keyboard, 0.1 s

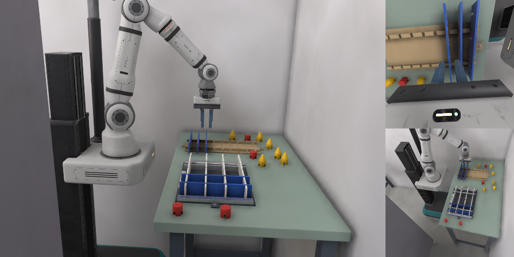R 67 360 1350, 1 100 -1, -100 1 4, 22. Camera 458, 1 27 96, 100 -2 0

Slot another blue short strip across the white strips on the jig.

> f4 w1
